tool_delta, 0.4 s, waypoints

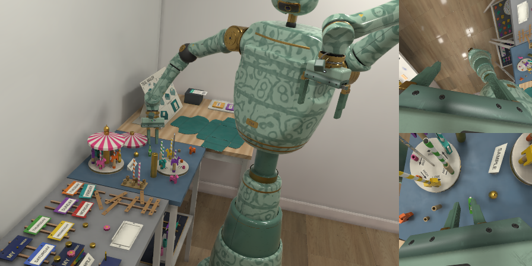R -141 873 1725, 10 93 -36, -97 0 -26, 26. L 377 356 1021, 0 100 0, -65 0 76, 110. Base. Camera 948, 4 42 91, 99 -11 0

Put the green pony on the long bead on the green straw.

R467507494494500514500 L500500501500500500500 B499500500
